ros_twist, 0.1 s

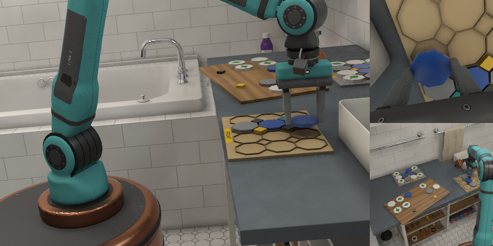R 540 -541 45, 0 0 -100, -94 33 0, 57. Camera 16 -1504 415, 24 92 -32, 95 -29 -9

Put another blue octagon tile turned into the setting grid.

twist: {linear: {x: 0.003, y: -0.001, z: -0.015}, angular: {x: 0.00, y: 0.00, z: 0.00}}
gripper: {position: 0.047}
